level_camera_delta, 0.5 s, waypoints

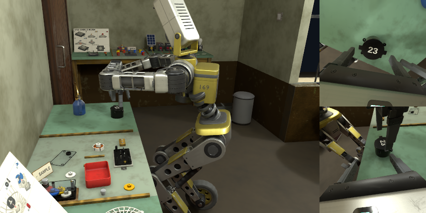R -224 548 1614, 31 50 -81, -91 -9 -41, 94. L -230 539 1504, 0 100 0, -47 0 88, 101. Base. Camera 627, 1 35 94, 100 -2 0

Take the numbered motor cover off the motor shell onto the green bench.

R479533452484517483500 L500500500500500500500 B500500500
